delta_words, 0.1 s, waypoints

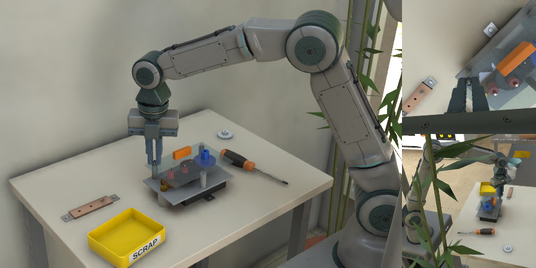R -93 671 1071, 0 100 0, 100 0 -4, 8. Camera 1617, 1 49 87, 100 -2 0

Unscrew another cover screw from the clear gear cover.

R right 0 ccw 40 close 8
